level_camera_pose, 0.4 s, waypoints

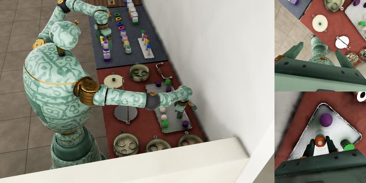R 297 1304 1082, 0 100 1, -47 1 -88, 37. L -196 968 1381, 0 100 0, 67 0 -74, 110. Base. Camera 2134, 1 71 70, 100 -2 0
R574826520500600501453501412037 L451742595500600500567500426110 B500500500

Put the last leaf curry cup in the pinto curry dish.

R575814505500600501443501418036
